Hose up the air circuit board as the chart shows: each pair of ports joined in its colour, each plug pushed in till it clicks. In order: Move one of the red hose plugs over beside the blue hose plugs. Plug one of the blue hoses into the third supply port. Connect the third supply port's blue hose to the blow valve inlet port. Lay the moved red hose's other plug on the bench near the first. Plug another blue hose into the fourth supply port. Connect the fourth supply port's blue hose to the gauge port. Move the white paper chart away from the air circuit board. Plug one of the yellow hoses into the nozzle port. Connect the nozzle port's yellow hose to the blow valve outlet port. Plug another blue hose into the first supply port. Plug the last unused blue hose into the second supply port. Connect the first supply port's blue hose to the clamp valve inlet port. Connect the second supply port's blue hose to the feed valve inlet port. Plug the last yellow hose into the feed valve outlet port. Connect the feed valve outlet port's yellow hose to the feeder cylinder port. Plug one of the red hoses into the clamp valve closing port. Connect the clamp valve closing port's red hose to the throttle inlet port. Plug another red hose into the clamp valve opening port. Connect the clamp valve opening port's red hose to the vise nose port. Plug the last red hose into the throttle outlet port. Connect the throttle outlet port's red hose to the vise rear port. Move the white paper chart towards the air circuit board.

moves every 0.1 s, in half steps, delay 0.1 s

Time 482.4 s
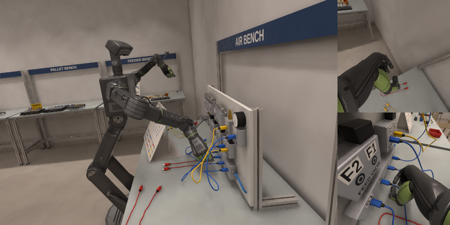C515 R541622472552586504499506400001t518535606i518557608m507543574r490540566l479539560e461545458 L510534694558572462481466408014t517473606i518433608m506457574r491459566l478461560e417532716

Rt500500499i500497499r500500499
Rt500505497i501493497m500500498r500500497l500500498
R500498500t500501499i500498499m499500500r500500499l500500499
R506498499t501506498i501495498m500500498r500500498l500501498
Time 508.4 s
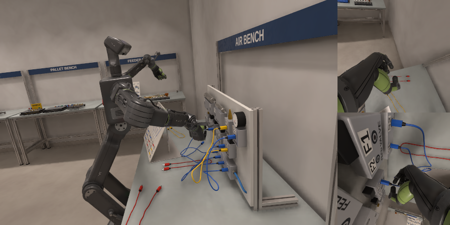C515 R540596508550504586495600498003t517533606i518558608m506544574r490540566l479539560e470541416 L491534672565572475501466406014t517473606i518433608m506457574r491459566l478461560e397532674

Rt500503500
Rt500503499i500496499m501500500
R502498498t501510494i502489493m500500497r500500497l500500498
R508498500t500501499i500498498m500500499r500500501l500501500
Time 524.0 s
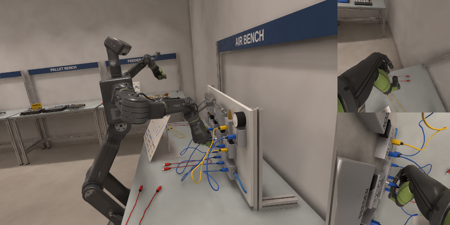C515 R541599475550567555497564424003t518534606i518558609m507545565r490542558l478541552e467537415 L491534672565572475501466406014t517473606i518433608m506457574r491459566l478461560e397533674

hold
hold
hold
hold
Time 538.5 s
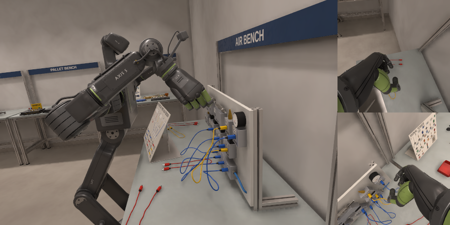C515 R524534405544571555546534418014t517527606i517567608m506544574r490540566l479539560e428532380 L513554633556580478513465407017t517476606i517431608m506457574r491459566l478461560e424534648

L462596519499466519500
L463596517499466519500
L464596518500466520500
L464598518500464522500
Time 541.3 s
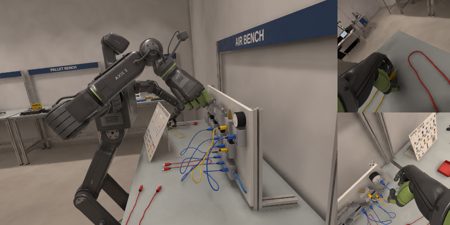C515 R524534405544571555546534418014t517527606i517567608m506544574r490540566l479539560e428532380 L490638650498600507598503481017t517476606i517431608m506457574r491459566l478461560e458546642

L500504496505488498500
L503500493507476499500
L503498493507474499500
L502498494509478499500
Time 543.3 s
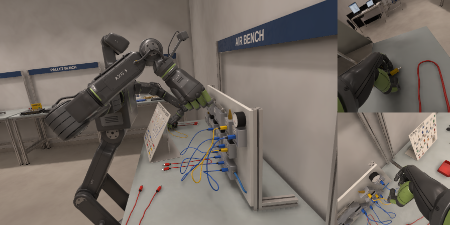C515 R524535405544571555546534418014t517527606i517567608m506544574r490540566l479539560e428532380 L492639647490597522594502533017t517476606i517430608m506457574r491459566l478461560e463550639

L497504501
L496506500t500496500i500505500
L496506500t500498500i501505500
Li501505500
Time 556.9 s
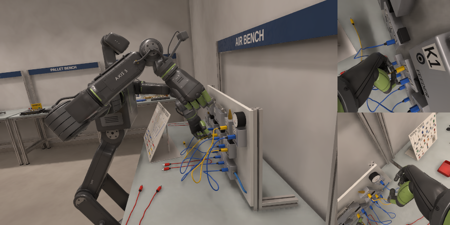C515 R524535405544571555546534418014t517527606i517567608m506544574r490540566l479539560e428532380 L543597481552565445494439421000t517462604i519447606m507457571r490460563l479461557e508546560

L521496502i499496502m500500502
L520498504t501501502i499497502m500500501l500500501
Lt501500500
hold
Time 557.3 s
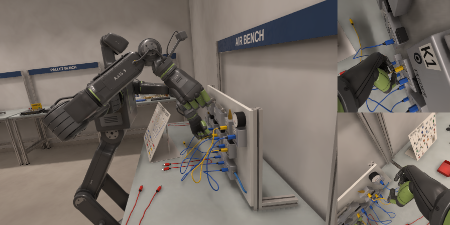C515 R523534405544571555547534418014t517527606i517567608m506544574r490540566l479539560e428532380 L544597480552565445494439421000t517463607i519443607m507457574r490460566l479461559e508546559

L508498506m499500501
L498498506
L496498505
Li500500501
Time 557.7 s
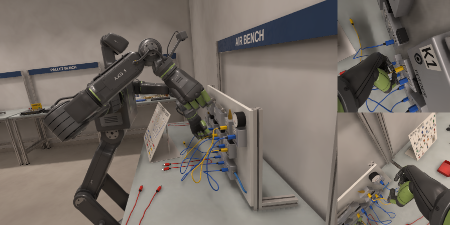C515 R524535405544571555546534418014t517527606i517567608m506544574r490540566l479539560e429532380 L544597481553565445494439421000t518463607i518441609m506457575r490460566l479461559e508546560

Li500501501
Lt499500500i500501500
Li500502500
Li500502499
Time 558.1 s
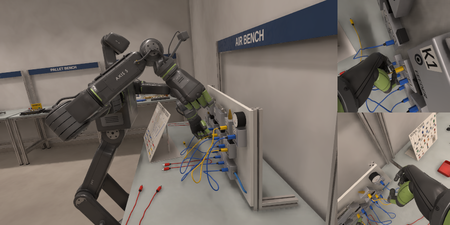C515 R524535405544571555546534418014t517527606i517567608m506544574r490540566l479539560e428532380 L544597481552565445494439421000t518463607i518442610m506457575r490460566l479461559e508545560

Li500502499e501490498
Li500501498e504458491
L497498501i500501498e504438486
Re499498502 Le501430483
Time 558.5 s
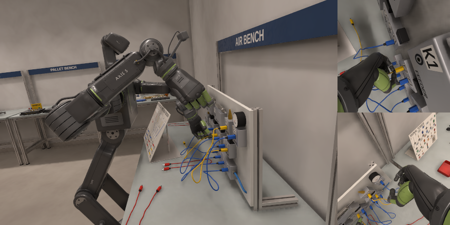C515 R524535405544571555546534418014t517527606i517567608m506544574r490540566l479539560e428532380 L544597481552565445494439421000t517463607i518442609m506457575r490460566l479461559e509538559

Li500502499e496426479
L498498504m501499500e492430477
Le489438474
L498498504e491458481
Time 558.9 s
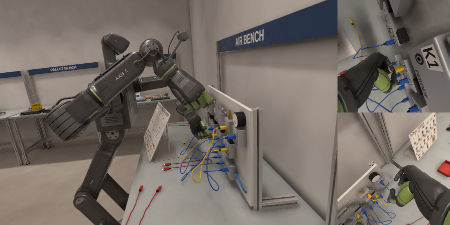C515 R524535404544571555546534418014t517527606i517567608m506544574r490540566l479539560e428531380 L544597481553565445493439421000t517463607i518443608m506457574r490460566l479461559e507523554

Li500501499
hold
hold
L485480511504496502500t501507499i499493499e501502503
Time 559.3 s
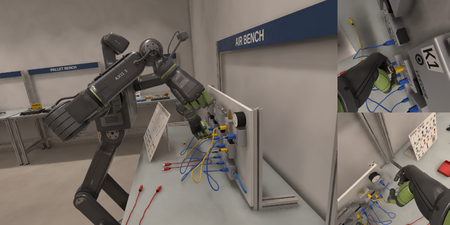C515 R524535405544571555546534418014t517527606i517567608m506544574r490540566l479539560e428532380 L544597481552565445493439421000t517463607i519443607m507456574r490460566l479461559e507521553

L470462520507490503500t500515499i498485499e503502514
L461442536514480508500t500514500i498486500e504506517
L460432553520472515500t500507500i499493501e503502514
L464450574522466520500t500501500
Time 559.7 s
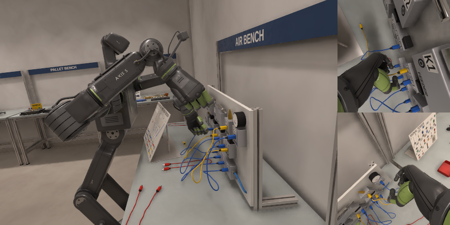C515 R524535405544571555546534418014t517527606i517567608m506544574r490540566l479539560e428532380 L538589487554571456505445417019t517477606i517430607m507456575r490460566l479461559e507521557

L469478589519462521500
L471508594516462520500
L470526596512464518500
L471538594511466515500
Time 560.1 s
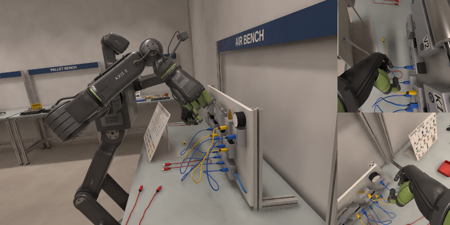C515 R524535405544571555546534418014t517527606i517567608m506544574r490540566l479539560e428532380 L531587506551583479534458416018t517476606i517430608m507456575r490460566l479461559e508522566

L473544590509468515500
L472550586510468513500
L472554586512466514500
L471556583511466515500
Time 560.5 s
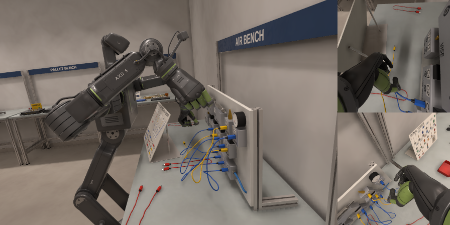C515 R524535405544571555547534418014t517527606i517567608m506544574r490540566l479539560e428532380 L525597525545589497558468425018t517476606i517430608m507456575r490460566l479461559e509528577

L473560580511466515500
L474562578513466516500
L475564574515464517500
L475568570515462521500
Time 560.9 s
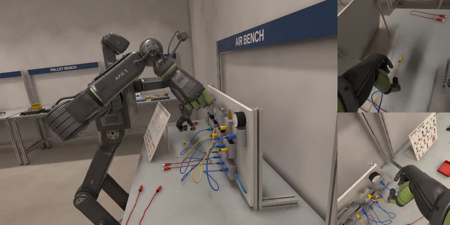C515 R524535405544571555546534418014t517527606i517567608m506544574r490540566l479539560e428532380 L520611543532593515578483440018t517476606i517430608m507456575r490460566l479461559e508537585

L475574563516462524500
L482568549513468521500
L487558531510474517500
L493542517505484513500
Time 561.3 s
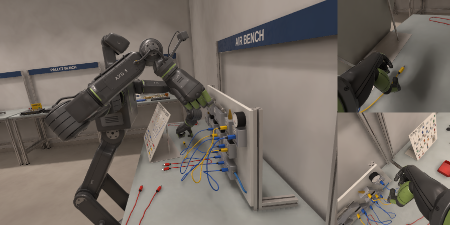C515 R524535405544571555546534418014t517527606i517567608m506544574r490540566l479539560e428532380 L515626555511595531592501462018t517476606i517430608m507456575r490460566l479461559e506549587

L494530508501492507500
L497516503499496502500
hold
L499500502500500500500
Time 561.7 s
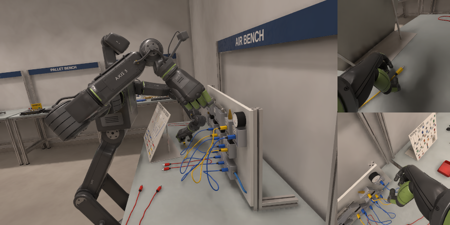C515 R524535404544571555546534418014t517527606i517567608m506544574r490540566l479539560e428532380 L514632557504594533595507468018t517476606i517430608m507456575r490460566l479461559e505552586

hold
hold
hold
L493510512499500497500
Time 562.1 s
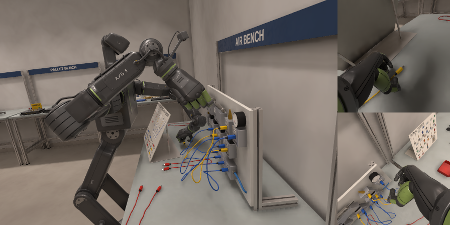C515 R524535405544571555546534418014t517527606i517567608m506544574r490540566l479539560e428532380 L514632557504594533594507468018t517476606i517430608m507456575r490460566l479461559e505552586

L488520523498498495500
L489526526498498495500
L493524521498498495500
L498520514
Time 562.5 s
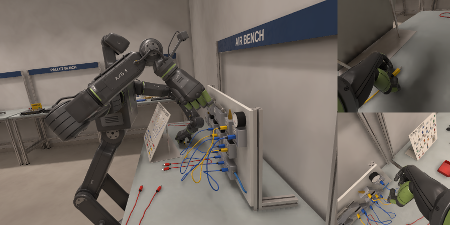C515 R524535405544571555546534418014t517527606i517567608m506544574r490540566l479539560e428532380 L513637561507595532595503469018t517476606i517430608m507456575r490460566l479461559e504554590

L499514508
hold
L497504501
Lt499500501
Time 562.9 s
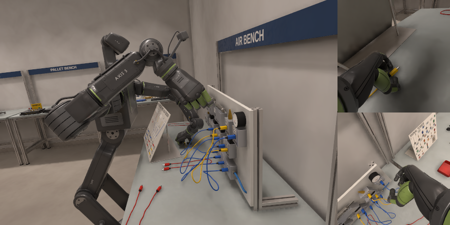C515 R524535404544571555546534418014t517527606i517567608m506544574r490540566l479539560e428532380 L513639562508595532595502469018t518476605i517430608m507456575r490460566l479461559e504555590

Lt499500502
L497504503t499496502i500505500
Li501505500
L497506503t500496501i501505500
Li501505500
Li500505500
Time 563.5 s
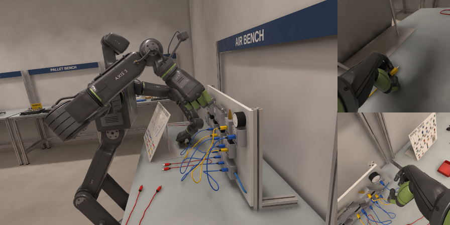C515 R524535404544571555546534418014t517527606i517567608m506544574r490540566l479539560e428532380 L513639562508595531595502469012t518473606i518435608m507456575r490460566l479461559e504555590

L494506504t499498501i500505500
Lt499497501i500505500
L494500504t499496501i501505500
L495494502t499496501i501505500
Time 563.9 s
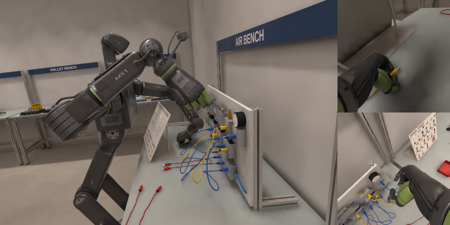C515 R524535405544571555546534418014t517527606i517567608m506544574r490540566l479539560e428532380 L513639562508595531595502469007t518470606i518441608m507456575r490460566l479461559e504555590

L497484503t500493497i502507496m499501498r500500499l500500499
L497476501t502485492i503513490m499500497r500500497l500500497
L497470501t502487493i502511492l501500497
L499470502t501489495i501509496m500500497r500500497
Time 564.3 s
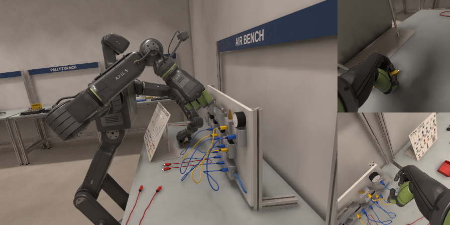C515 R524535405544571555547534418014t517527606i517567608m506544574r490540566l479539560e428532380 L513636562508595531595503469002t518467606i519444606m506456572r490460564l478461557e504552592

L499480502m500500497r500500497l501499498
Lm500500497l501499498
Li502510495m500500497r500500497l500500498
Lm500500497r500500497l500500498
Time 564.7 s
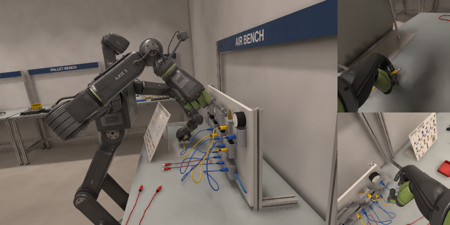C515 R524535405544571555546534418014t517527606i517567608m506544574r490540566l479539560e428532380 L513632562507595532595503469001t518466606i518444608m506456569r490460561l479460555e504551592

hold
Lm500500497r500499498l500499498
hold
Lm500500497r500499498l500499498
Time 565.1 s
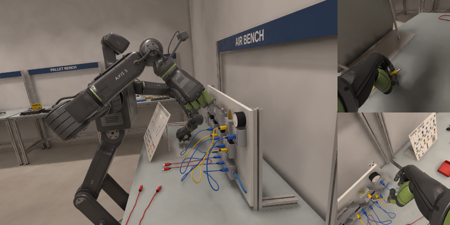C515 R524535405544571555546534418014t517527606i517567608m506544574r490540566l479539560e428532380 L513632562507595532595503469001t518466607i519444608m506456566r490460558l479460553e504551592

hold
hold
L502478496497508497500t501493495i502508496m500499499r499498499l500499500
L504456491494516493500t501494496i501506497
L513438475487530490500t501495497e508448501
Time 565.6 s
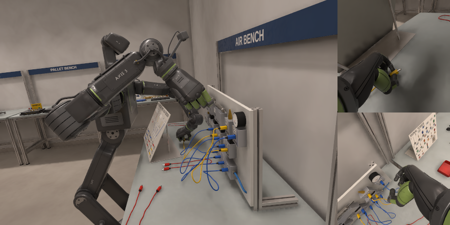C515 R524535405544571555546534418014t517527606i517567608m506544574r490540566l479539560e428532380 L513629561510595530594501466002t518466606i519444608m506455563r490458556l478458551e504548593

L518432458481540488500t500496497i500505497
L522430442480544485500
L524432434480544485500t500497498i501504498
L521434429483542484500m500500501
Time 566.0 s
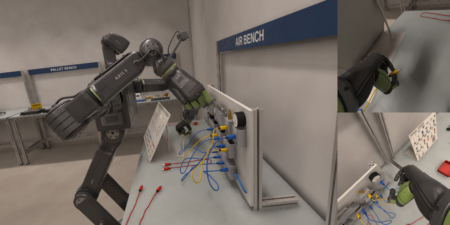C515 R524535405544571555546534418014t517527606i517567608m506544574r490540566l479539560e428531380 L518615550526596512579486441002t518466606i518443608m506455563r490457556l478458551e506536591

L520436428484538482500t500498498r500500501l501501501
L520438428485534483500i500503499m500500502
L518438427485532483500
L517440425486530481500r500500501
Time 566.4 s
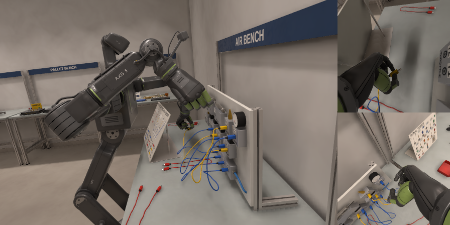C515 R524535404544571555546534418014t517527606i517567608m506544574r490540566l479539560e428531380 L523602533538592493558470424002t518466606i518443608m506455564r490458557l478459552e508528584

L517440423487528479500l500500501
L518442421487528479500m500501501
L518444421487526479500r500500501
L520444422487526479500
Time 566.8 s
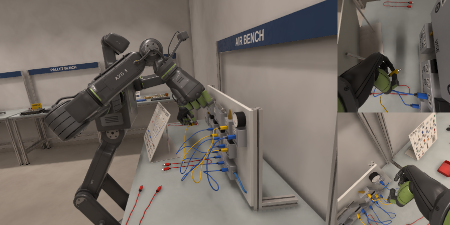C515 R524535404544571555546534418014t517527606i517567608m506544574r490540566l479539560e428531380 L528589515548584475535456417002t518466606i518443609m506456565r490458558l478459553e508521575

L525448421487526479500
L529450421485526479500
L532456424487526479500i501504498
L535466437488524482500t501497498r500500499
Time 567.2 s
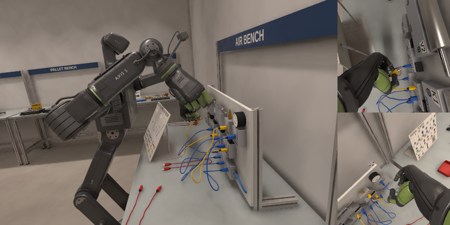C515 R524535404544571555546534418014t517527606i517567608m506544574r490540566l479539560e428531380 L534578497554573458511444418001t518466606i518443609m506456565r490458559l478459553e507517567

L537478453490522487500i501505497m500499499l500500499
L532488475493516491500t501496497i501506497m500499498r500499498
L524494490494512493500t501495497l500500498
L513496499t500496497
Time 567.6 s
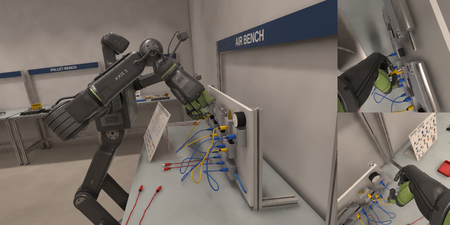C515 R524535404544571555546534418014t517527606i517567608m506544574r490540566l479539560e428531380 L541573487553566446494440420002t519466606i519443608m506455564r490457557l478459552e507517566

L504498502498502499500t500498498i500503498
L499498502m500500501l501500501
Lr500501501
Lm500501502l501500502
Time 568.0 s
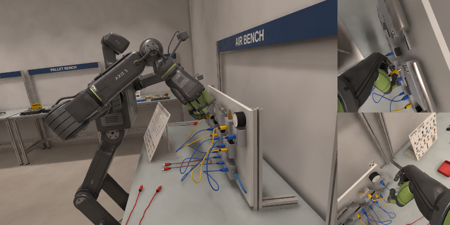C515 R524535405544571555546534418014t517527606i517567608m506544574r490540566l479539560e428531380 L543573487552565445492439421002t518466606i518443608m506455564r490457557l478459551e507517566

Lr500501502
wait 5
L497496503
hold
hold
hold
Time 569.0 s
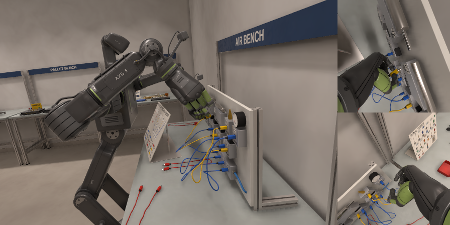C515 R524535405544571555546534418014t517527606i517567608m506544574r490540566l479539560e428531380 L543573487553565445492439421001t518466606i518443608m506456565r490458559l479459553e507517566

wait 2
L503500499
L507502499
L509502499
L506500500
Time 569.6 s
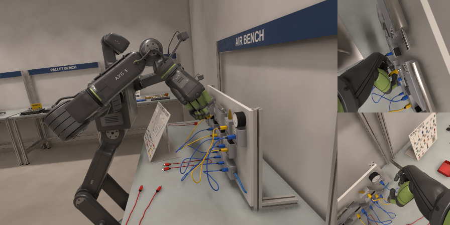C515 R524535405544571555546534418014t517527606i517567608m506544574r490540566l479539560e428531380 L544573487553565445493439421001t518466606i518443608m506456565r490458559l479459553e508518565

L506498502
L504498502
L506496502
L507496503
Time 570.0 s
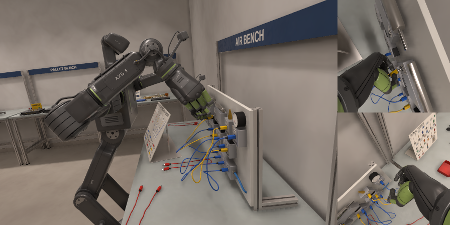C515 R524535405544571555546534418014t517527606i517567608m506544574r490540566l479539560e428531380 L545574487552565445492439421001t518466606i518443608m506456565r490458559l479459553e508518565

L505496504
L500494504
L500492506i501505498r500500499
L500490506t501497498i501506497m500499499r500499498l500500499
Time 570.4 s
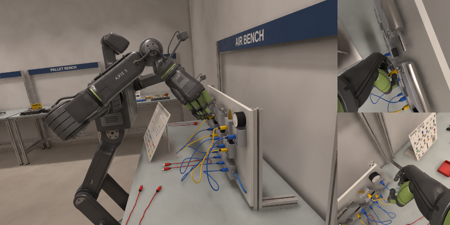C515 R524535405544571555546534418014t517527606i517567608m506544574r490540566l479539560e428531380 L546573487552565445492439421001t518466606i518442608m506456565r490458559l479459553e508518566

L501488509i501507497m500499498
L502488510t501496498r500499498l500500498
L502490510t501495497i501508496
Lm500500499l500499499
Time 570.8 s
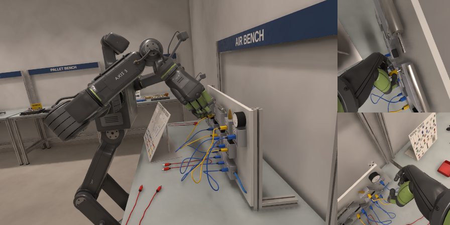C515 R524535404544571555546534418014t517527606i517567608m506544574r490540566l479539560e428531380 L546572488552565445492439421002t518466606i518442609m506455564r490457557l478459551e507517567

hold
hold
hold
L498494504t502489494i503513492m500500501r500500501l501501501
L501492503t503482489i505520486
